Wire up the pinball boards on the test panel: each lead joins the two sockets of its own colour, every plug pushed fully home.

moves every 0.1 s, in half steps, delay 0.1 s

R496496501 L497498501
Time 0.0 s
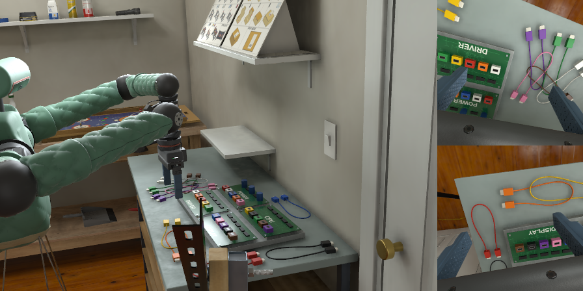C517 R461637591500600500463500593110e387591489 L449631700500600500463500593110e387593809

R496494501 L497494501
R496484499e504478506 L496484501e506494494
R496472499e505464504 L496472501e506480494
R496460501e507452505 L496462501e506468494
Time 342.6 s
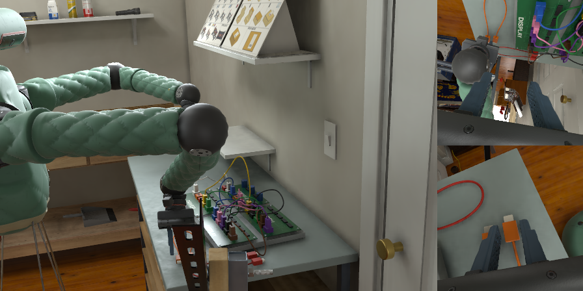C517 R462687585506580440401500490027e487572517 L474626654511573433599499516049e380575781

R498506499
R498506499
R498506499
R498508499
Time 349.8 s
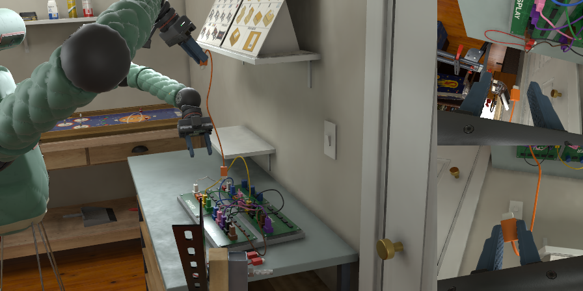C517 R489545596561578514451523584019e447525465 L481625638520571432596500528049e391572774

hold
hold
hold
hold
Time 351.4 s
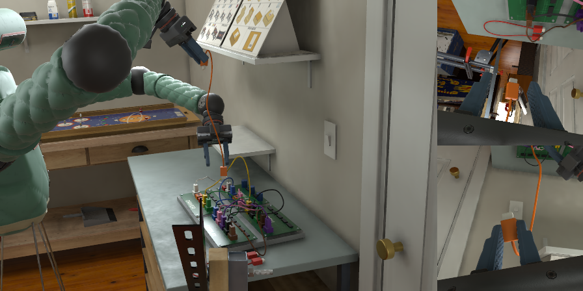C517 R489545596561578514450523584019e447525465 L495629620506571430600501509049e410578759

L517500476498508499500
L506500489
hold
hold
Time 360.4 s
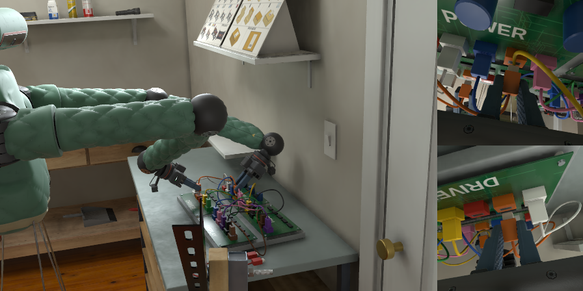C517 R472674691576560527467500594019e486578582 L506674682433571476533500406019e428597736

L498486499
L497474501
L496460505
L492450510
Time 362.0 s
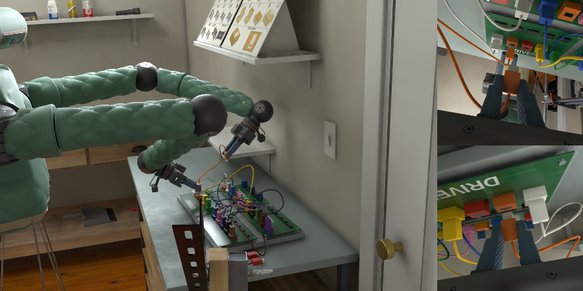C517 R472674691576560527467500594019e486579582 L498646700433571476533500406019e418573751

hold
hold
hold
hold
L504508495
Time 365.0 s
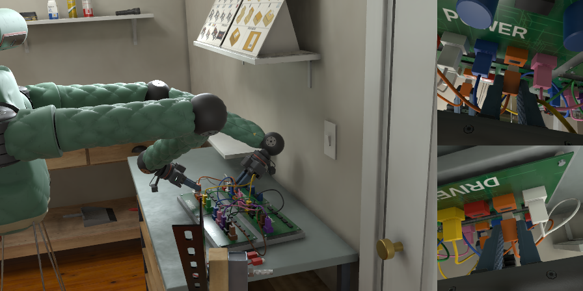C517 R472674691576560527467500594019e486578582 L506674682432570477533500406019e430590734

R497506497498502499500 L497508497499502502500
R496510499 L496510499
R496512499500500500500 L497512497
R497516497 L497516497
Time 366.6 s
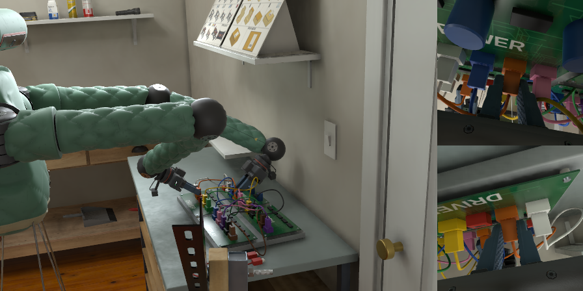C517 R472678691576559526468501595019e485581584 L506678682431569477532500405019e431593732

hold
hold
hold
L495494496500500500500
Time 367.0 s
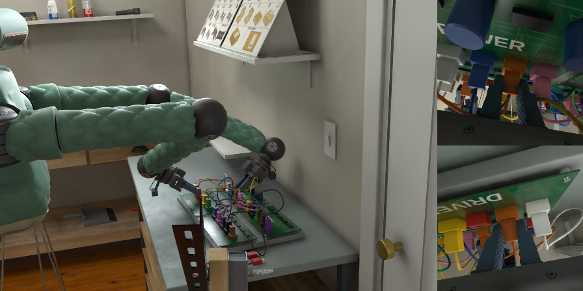C517 R472678691576560526467501595019e485581583 L506678682431569476532500405019e430593733

hold
hold
hold
R497498497500500500510 L495494496499500502510
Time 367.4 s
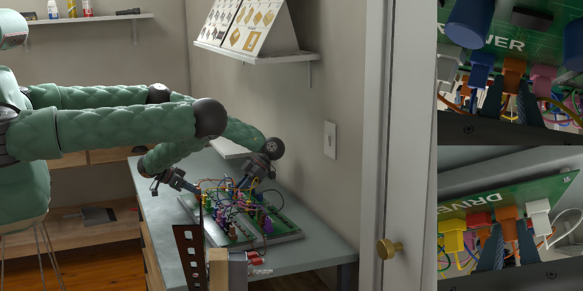C517 R472678691576560526467501595019e485581583 L506678682432569476533500405019e430592733

R497498497500500500507 L495494496499500502507
hold
hold
hold
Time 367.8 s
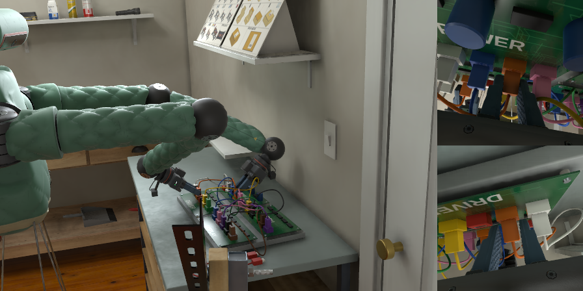C517 R472678690576560526467501595026e485581583 L506677682432569476533500405026e430592734

hold
hold
R496496499 L501500498502500501500
R492492497 L502498501503500499500
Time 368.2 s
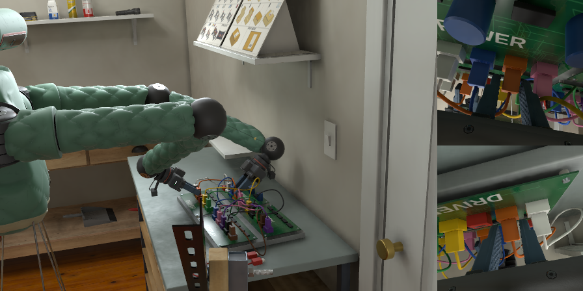C517 R471678691576560526467501595026e485581584 L506677682431569476533500405026e430593733

R479478493 L502488501
R465462485 L502476501
R459446483499500504500 L503464499501500498500
R462432486497500509500e504462484 L504452499503498497500
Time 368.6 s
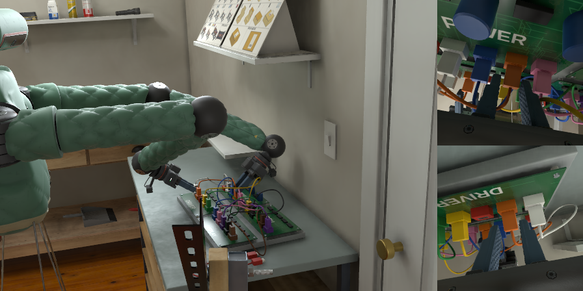C517 R466673689576560526467501595026e485580583 L507674682432569477533500405026e430591733

R472426490493500519500e505450474 L504446499505498493500
R479420493490500528500e505452462 L506442502506498489500
R486418493488500534500e506458453 L504442501509496486500
R488414493487500536500e507462451 L504436499511494483500
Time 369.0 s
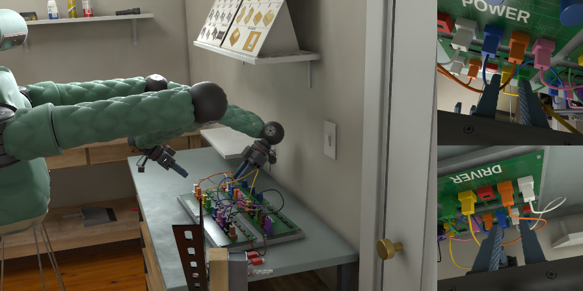C517 R461657687565573522467501594026e486569578 L508664683437574478534502406026e429584736

R491416490490500535500e507468451 L504436499511494481500
R494418487490500533503e504472455 L503440499511494481500
R504426472491500524500 L503438497512494479500
R518438449495500515500 L504438499512494479500
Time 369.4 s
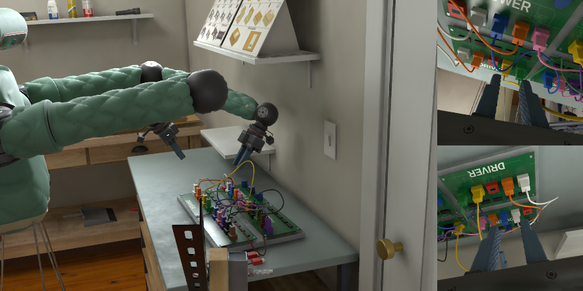C517 R459639685544588515467500594029e487560568 L509650683449584483539504408026e425572742

R531454426 L503440497509492482500
R540470412501500496500e504490400 L502446494508492484500
R545482406503500492500e500494394 L502450490503490491500
R546490402502500494500e496502388 L499458485497488497500
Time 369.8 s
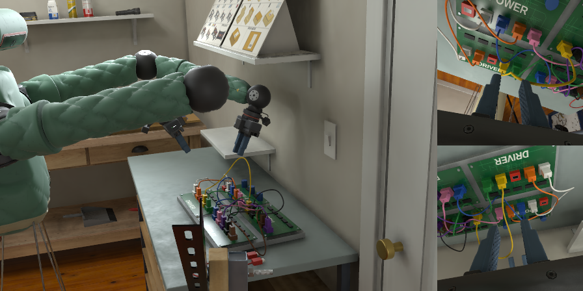C517 R467630669542589515467500594029e488555549 L510638683462592486545505411026e420561746

R549496399502502494500e493514385 L497468480493486502500
R549498401503502492500e487514383 L494472475489484507504
R546498402501500492500e482514385 L493476472487484512500
R546496402500500494500e476516383 L491480471486484514508
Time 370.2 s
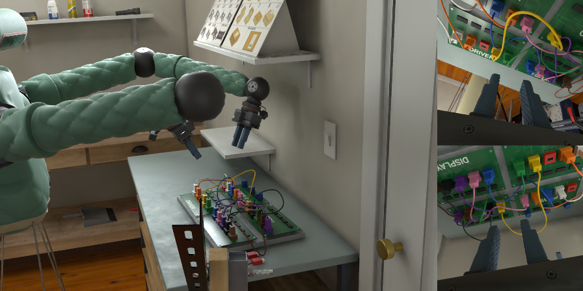C517 R478630647547587517467500594029e485554523 L510632678462589476555501416030e418559748

R549496401502500494500e469520385 L492480469486484514500
R546496402502500494500e464522387 L490482469486486514507
R546496402503500492500e458522387 L491482467486486514500
R545496404503500492500e453522394 L493484468486484514505
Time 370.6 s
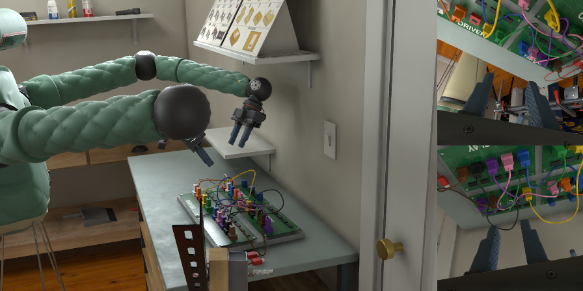C517 R488629625550584518467500594029e478557496 L508628671456582463564499423044e419562747

R548496402501500492500e448522396 L493486472487486512500
R545496406500500494500e446526402 L494488476490490511500
R545496404502500494500e439528404 L493492483492492510500
R547496404503500492500e438526414 L493492489495494507500
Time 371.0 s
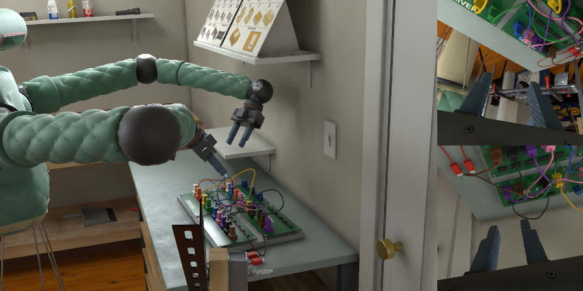C517 R500629600555581520466500594029e461563466 L507625665452573451571500430049e420566747

R543506409501500492500e441530421 L493496495497496503500
R537520422503500492500e450532439 L496496499
R527546442502502494500
R520574463502502494500
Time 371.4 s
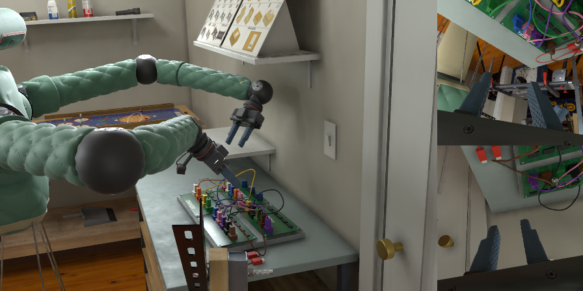C517 R509635583559578521467500594029e449569450 L507625664452572450573500431049e420566747

R512594479503500492500
R508602484501500492500e509540505
R506604483501500492500e510538508 Le514510484
R505600485503500492500e511540510 Le514508484
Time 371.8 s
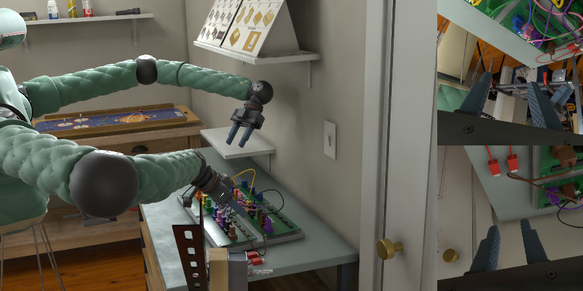C517 R512657578563574522467500594029e448578449 L507625664452572450573500431049e420566747

R504598484502500494500e512544513
R503590486501500496500e515540516
R501574492501500496500e517530517
R501544498
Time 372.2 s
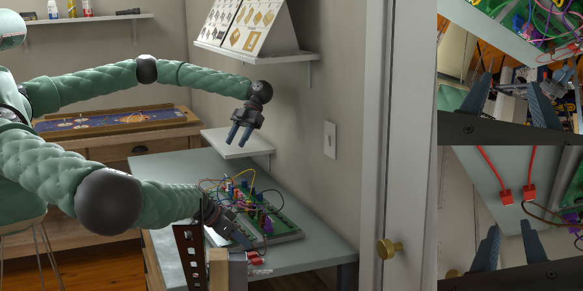C517 R513678575566572523467500594029e449587450 L507625664452572450573500431049e420566747

R499518502
hold
hold
hold
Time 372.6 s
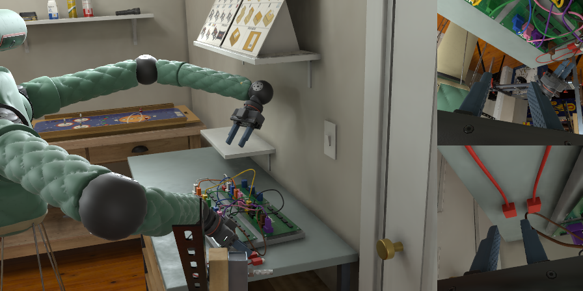C517 R513681575566571523467500594029e450588451 L507625664452572450573500431049e420566747

hold
hold
L497498503
R497498503 L496498505
L496498505
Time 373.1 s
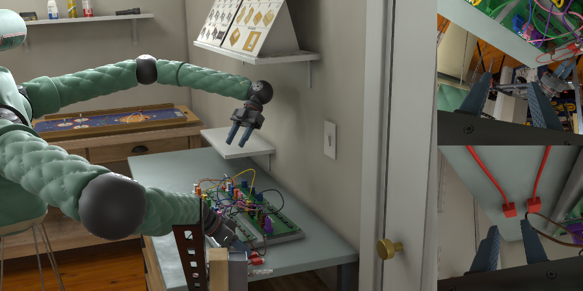C517 R513681575566571523467500594029e450588451 L507625664452572450573500431049e420566747

hold
R497496501
hold
R499498502
R503504503
R507510505500502500500
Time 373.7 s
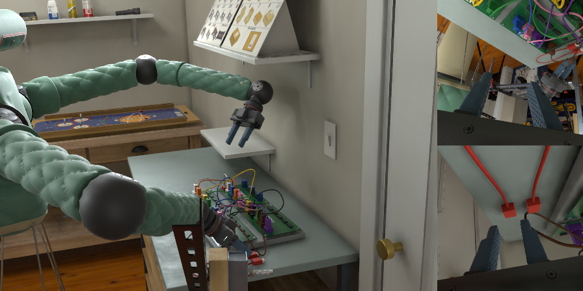C517 R514681576566571523467500594029e451588452 L507625664452572450573500431049e420566747

R514518507
R519524511500502500500
R521526512500502500500
R518522509500502500500
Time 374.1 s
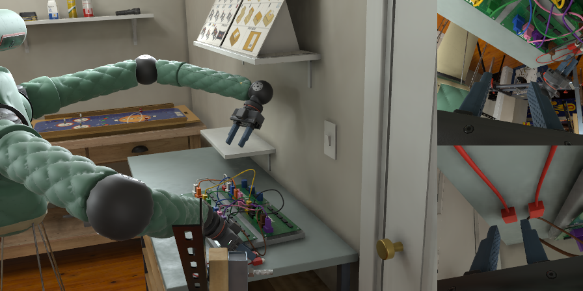C517 R518686577566572522468500595029e454591456 L507625664452572450573500431049e420566747

R513514505
R507508505
R501504503
R497502501
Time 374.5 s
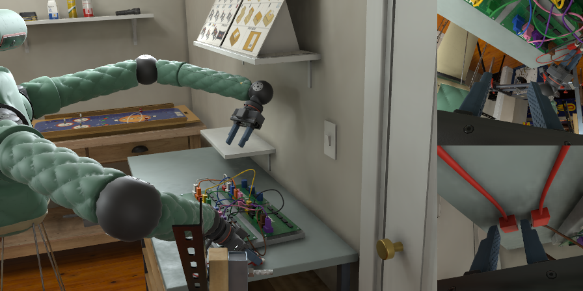C517 R521689578566572522469500595029e455592457 L507625664452572450573500431049e420566747

hold
hold
R497498501500500500471
hold
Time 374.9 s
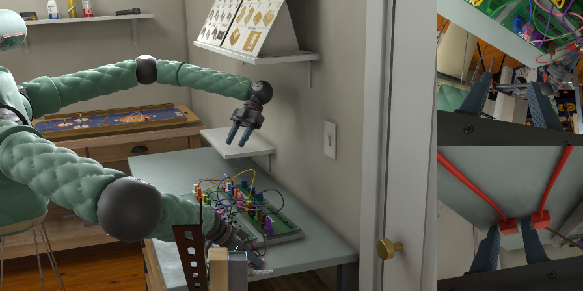C517 R521690578566572522469500595029e456592457 L507625664452572450573500431049e420566747

R497496501
hold
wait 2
R492490499
R484482496498498499500e503492503
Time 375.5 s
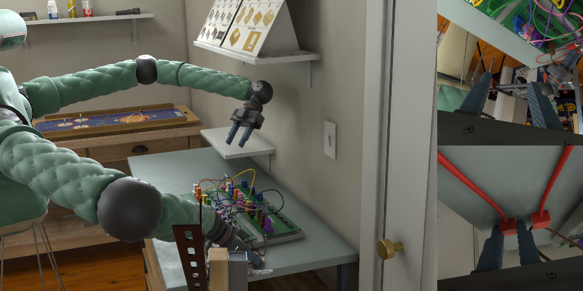C517 R521690578566572522469500595019e456592457 L507625664452572450573500431049e420566747

R476466496494494498500e500482500
R473450499491490497500e499474497
R471428502486486497500
R473414503484484496500
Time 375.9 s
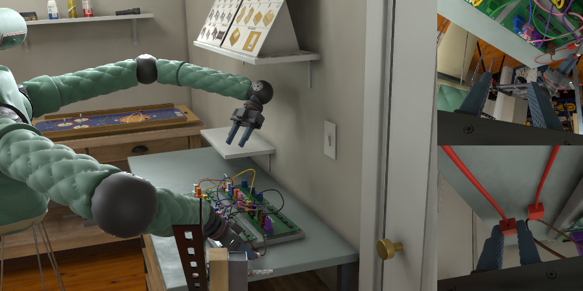C517 R517684577566572522465504593019e454588455 L507625664452572450573500431049e420565748

R473402503484484496500e491458488
R473396503484482496500e491454490 Le514512484
R473392505482480496500e489452490
R473396505481478495500e489460494
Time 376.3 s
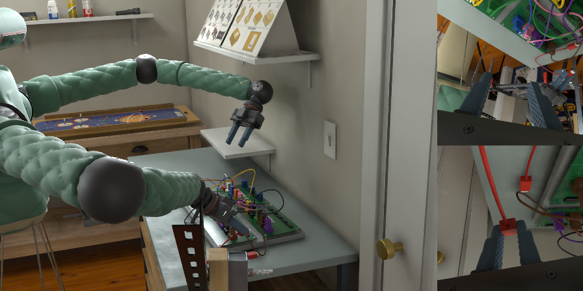C517 R511663578565572522453516587019e450579450 L507625664452572450573500431049e420566747

R474396508479478494500e493460495
R476394506479478494500e493456495
R480396508479478494500e498454506
R481396510479476494500e498456506
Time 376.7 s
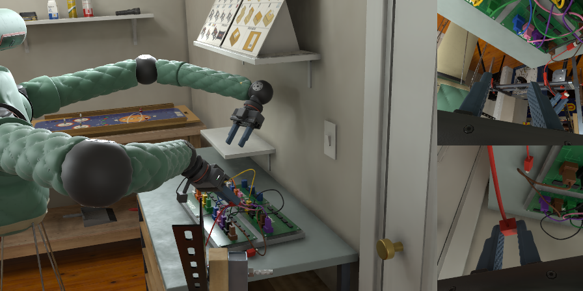C517 R506641579564573522440530574019e445570447 L507625664452572450573500431049e420566747

R483394511479476494500e498458506
R486394510481478495500e499456508
R490396511481478495500e501456509
R491396512479476494500e503456514
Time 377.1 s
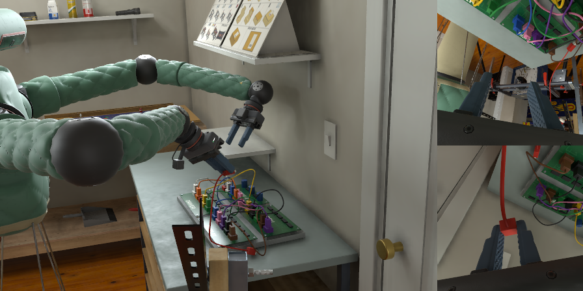C517 R503618581563574522430543557019e443560446 L507625664452572450573500431049e420566747

R493394514479476494500e505452517 L500498494
R496396516481478495500e507454517 L503498486
R502394518481476493500e507452522 L506498472
R506394519481476493500e509450527 L512496460500498500500
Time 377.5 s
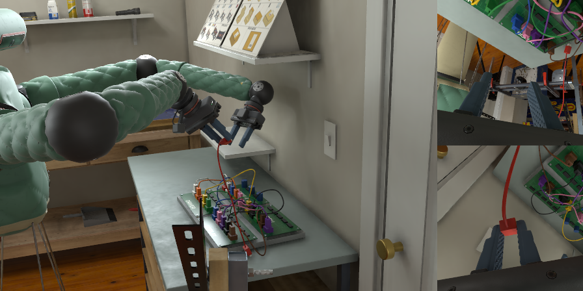C517 R502593584562575521423554533019e442547449 L508625662452572450573500431049e422566745

R505396523481478495500e514450533 L517496447499496502500
R506398525481478495500e516450538 L520498439
R509400527481476493500e514450537 L519498435498496499500
R509400529481476493500e514448539 L522496433
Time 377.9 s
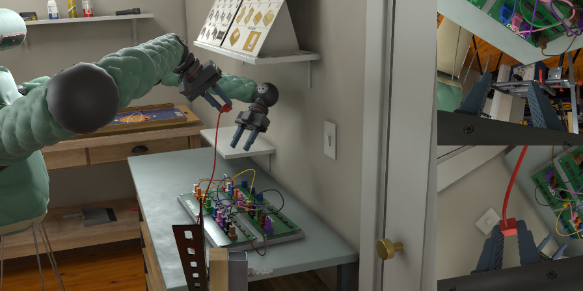C517 R504574588561576521421560513019e443539453 L512626651452571449574501432049e426567739

R507406528482480496500e515452541 L519496437
R509402529485482495500e515454541 L520496433500496500500
R509406527487484495500e513458541 L522496433
R508416526489484496500e514464539 L522496433500496500500
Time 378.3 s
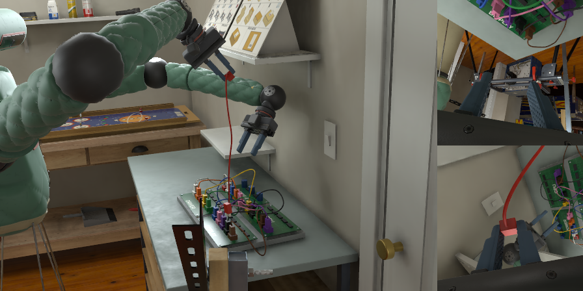C517 R507553594561577521423563492019e444527461 L517625637453571447575500434049e433567729

R505438523489486496500e515474535 L519496435498496499500
R505464517491490497500e515484529 L520496439
R505480517492492497500 L517498442500498500500
R503492514494492498500 L514496454500496500500
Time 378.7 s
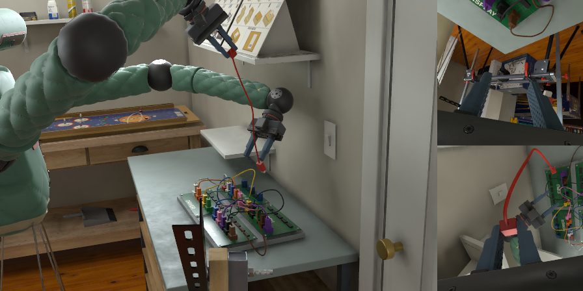C517 R509540598560577521426564479019e445520467 L522625622454571446577500436049e439569717

R498498510 L508498471
R497496508498498499500 L502498482
R495496507 L498496493
hold
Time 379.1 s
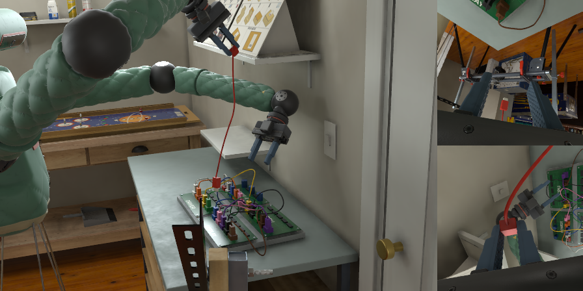C517 R510539600560577521427563474019e446519469 L525625614455570445578500437049e441569711

hold
hold
hold
hold
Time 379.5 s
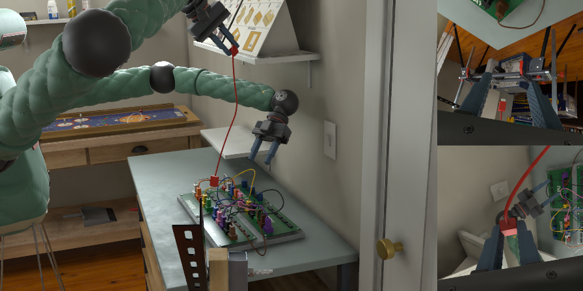C517 R510539600560577521427563474019e446519469 L525625614455570445578500437049e441569711

hold
R495496502
hold
hold
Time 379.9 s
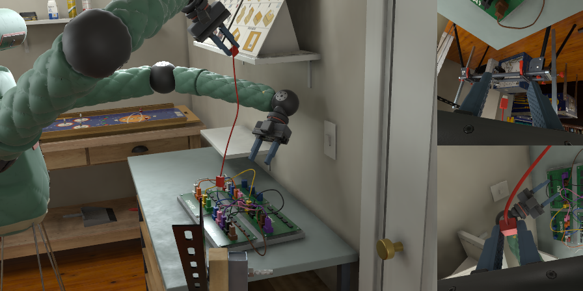C517 R510540600560577521427563474019e446519469 L525625614455570445578500437049e441569711

hold
hold
hold
hold
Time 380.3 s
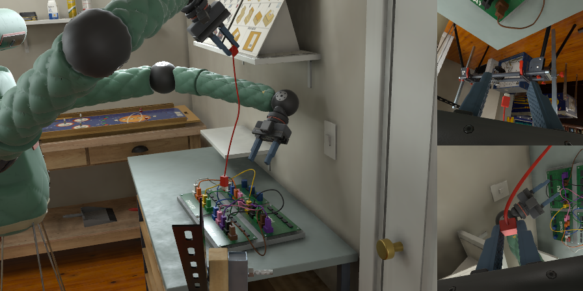C517 R510539600560577521427563474019e446519469 L525625614455570445578500437049e441569711

hold
hold
hold
hold
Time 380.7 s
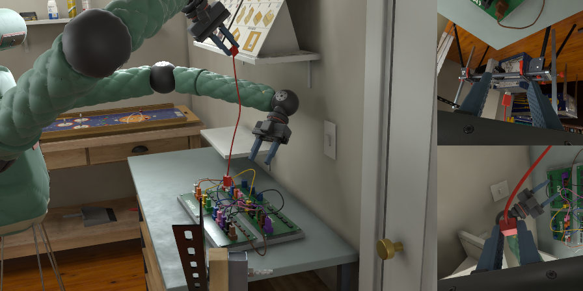C517 R510539600560577521427563474019e446519469 L525625614455570445578500437049e441569711

hold
hold
hold
hold
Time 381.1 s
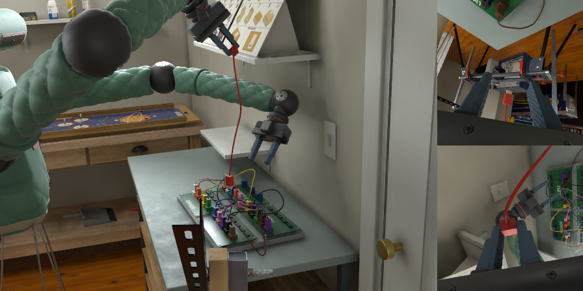C517 R510539600560577521427563474019e446519469 L525625614455570445578500437049e441569711

hold
hold
hold
hold
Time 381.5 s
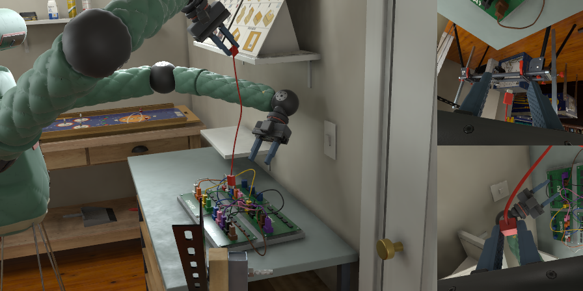C517 R510539600560577521427563474019e446519469 L525625614455570445578500437049e441569711

hold
hold
hold
hold
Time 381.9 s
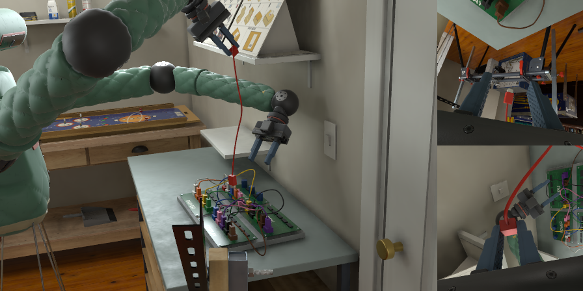C517 R510539600560577521427563474019e446519469 L525625614455570445578500437049e441569711

hold
hold
hold
hold
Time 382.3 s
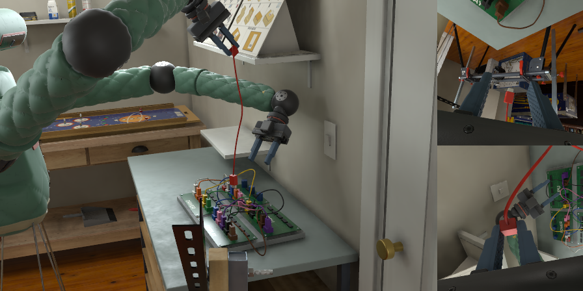C517 R510539600560577521427563474019e446519469 L525625614455570445578500437049e441569711

hold
hold
hold
hold
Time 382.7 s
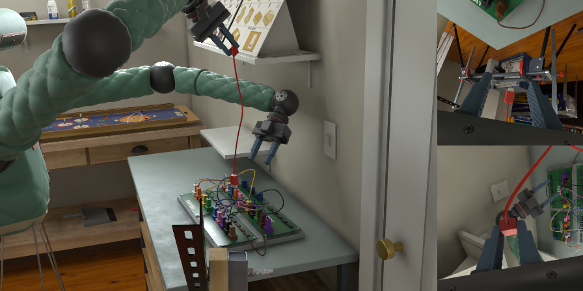C517 R510539600560577521427563474019e446519469 L525625614455570445578500437049e441569711

hold
hold
hold
hold
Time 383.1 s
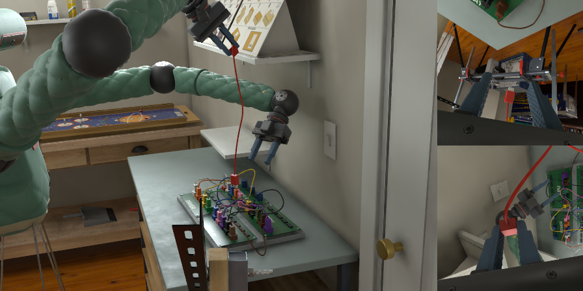C517 R510539600560577521427563474019e446519469 L525625614455570445578500437049e441569711

hold
hold
hold
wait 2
L493498491501502498500
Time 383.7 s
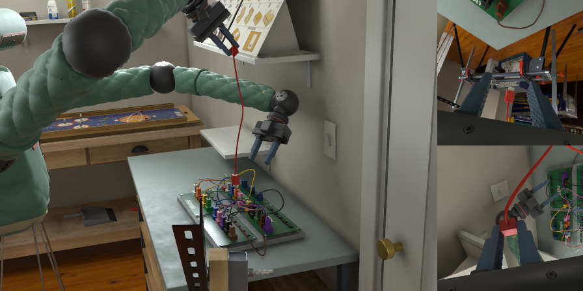C517 R510539600560577521427563474019e446519469 L525625614455570445578500437049e441569711

L487500478501504496500
L479500458504508495500
L471502445506512496500
L467504437506514496500
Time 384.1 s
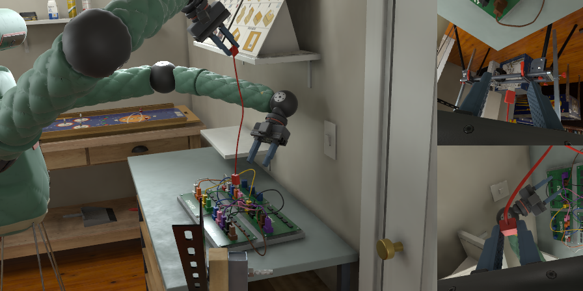C517 R510539600560577521427563474019e446519469 L523626609455572447576500435049e442568708

L469504438505514493500
L469502440505514493500
L471502445506512496500
L475502457503510497500
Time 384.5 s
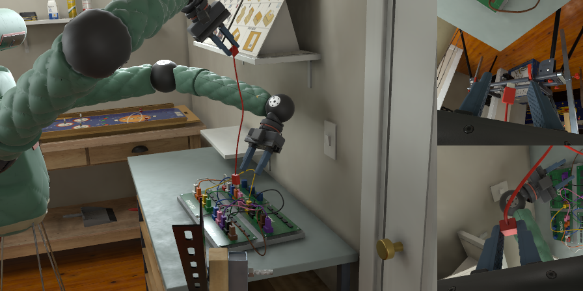C517 R510539600560577521427563474019e446519469 L517627595453576455568499427049e445567700

L482500472501506498500
L490498488
hold
hold
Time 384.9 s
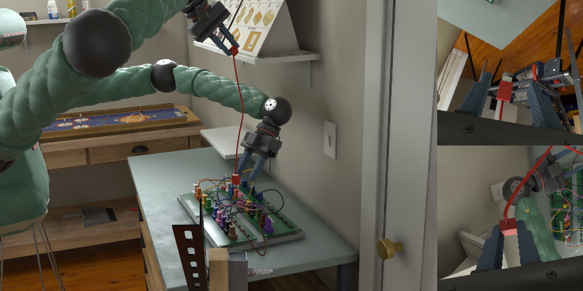C517 R510539600560577521427563474019e446519469 L514628588452577459564500424049e446566695

hold
hold
L496496501
hold
